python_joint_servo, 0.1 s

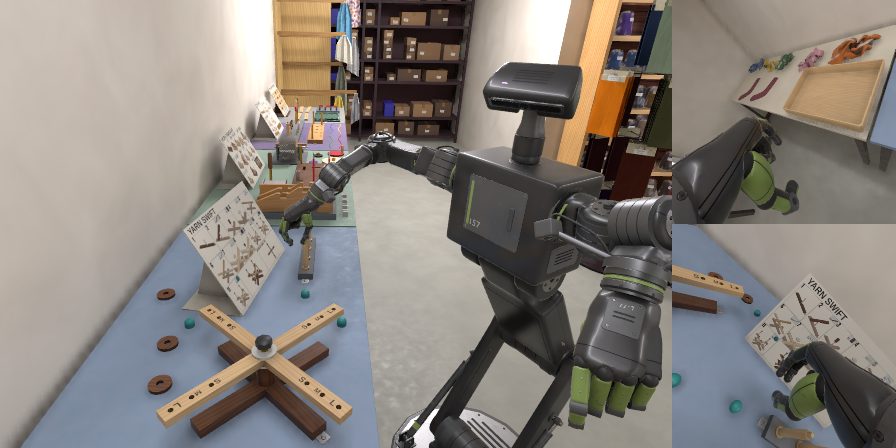R joints 114 95 -120 125 -128 66 -117, 402 -433 189, 1 1 -100, 91 -41 1, 20, tips 16 31 123, 24 66 125, 6 66 124, -10 40 65, -21 39 58. L joints 76 78 -43 110 68 -99 48, 441 437 374, 0 0 -100, -90 -43 0, 38, tips 15 -11 114, 15 -83 115, 6 -43 74, -10 -40 66, -21 -39 59. Torso joints 460. Base. Camera 880 615 772, -46 -79 -42, -87 50 1
right.servo_j([1.997, 1.656, -2.101, 2.176, -2.229, 1.144, -2.043])
right.gripper.move(0.020)
right.move_thumb(0.016, 0.031, 0.123)
right.move_index(0.024, 0.066, 0.125)
right.move_middle(0.006, 0.066, 0.124)
right.move_ring(-0.010, 0.040, 0.065)
right.move_little(-0.021, 0.039, 0.058)
left.servo_j([1.319, 1.356, -0.750, 1.918, 1.182, -1.728, 0.835])
left.gripper.move(0.038)
left.move_thumb(0.015, -0.011, 0.114)
left.move_index(0.015, -0.083, 0.115)
left.move_middle(0.006, -0.043, 0.074)
left.move_ring(-0.010, -0.040, 0.066)
left.move_little(-0.021, -0.039, 0.059)
torso.move(0.460)
base.move(0.000, 0.000, 0.000)

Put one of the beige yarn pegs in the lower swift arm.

right.servo_j([1.983, 1.837, -2.026, 2.161, -2.186, 1.140, -2.232])
right.gripper.move(0.028)
right.move_thumb(0.015, 0.026, 0.124)
right.move_index(0.024, 0.069, 0.125)
right.move_middle(0.006, 0.068, 0.125)
right.move_ring(-0.010, 0.041, 0.067)
right.move_little(-0.021, 0.039, 0.060)
left.servo_j([1.319, 1.355, -0.751, 1.918, 1.180, -1.729, 0.835])
left.move_middle(0.006, -0.043, 0.073)
